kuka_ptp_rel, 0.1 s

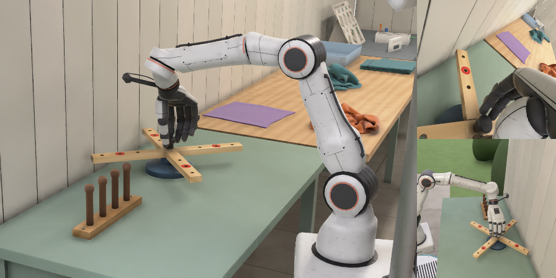R joints 20 20 85 -62 85 65, 590 -328 905, -1 1 -100, -15 -99 -1, 38, tips 22 37 176, 30 96 178, 5 96 178, -18 96 172, -39 99 155. Torso joints 326. Camera 226 1677 1548, 11 -95 -30, -99 -13 4

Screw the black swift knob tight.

PTP_REL {A1 1.55, A2 -2.77, A3 3.70, A4 4.56, A5 -8.82, A6 -6.37}
GRIP(37.9)
